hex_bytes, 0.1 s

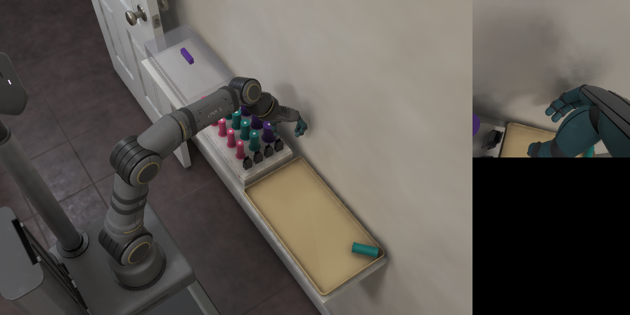R 81 1179 856, 0 100 -2, 100 0 6, 43, tips 13 12 105, 18 67 106, 4 67 106. Base. Camera 1347, -4 83 55, 100 4 0

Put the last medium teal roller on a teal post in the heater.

7288698017C07C173D7A57F3806800800800800800800800800800800
